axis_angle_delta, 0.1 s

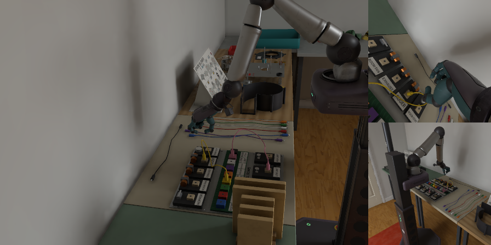R 578 121 175, 12 -16 -98, 94 34 6, 13, tips 17 27 106, 17 67 108, 6 43 74, -10 40 67, -22 39 60. Base. Camera 279 1360 885, 25 -85 -46, -97 -25 -6

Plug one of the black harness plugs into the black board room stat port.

position: 8.8 1.5 0.2; rotation: 0.88 0.41 -0.22 9.0; thumb: 0.0 0.0 0.0; index: 0.0 0.1 0.0; middle: 0.0 0.0 0.1; ring: 0.0 0.0 0.0; little: 0.0 0.0 0.0
base: 0.0 0.0 0.0
